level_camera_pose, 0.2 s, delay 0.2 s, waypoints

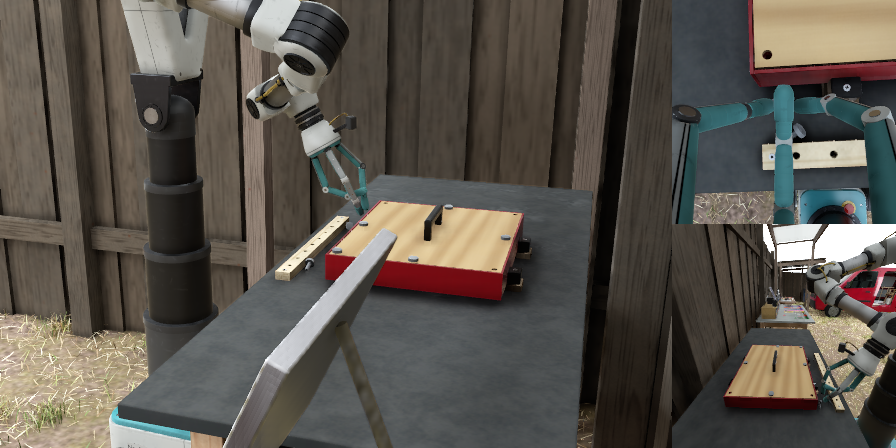R 49 478 1646, 48 87 -14, -71 29 -65, 32, tips 0 -17 199, 15 9 199, 29 -17 163. Base. Camera 521, 0 30 96, 100 0 0
R512619662548587486429529435032t500500500i500500500m500500500 B500500500

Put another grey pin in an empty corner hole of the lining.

R515625660548586484428529437032t500501500i499500500m501499496
